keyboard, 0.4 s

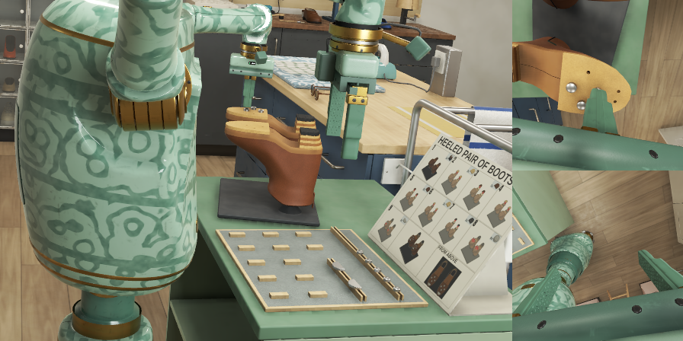R 143 270 1117, 0 100 0, 8 0 -100, 110. L 24 456 2176, -1 100 0, -100 -1 -1, 0. Base. Camera 702, 3 28 96, 99 -10 0

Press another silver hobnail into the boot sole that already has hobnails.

L> d2 r13 s5
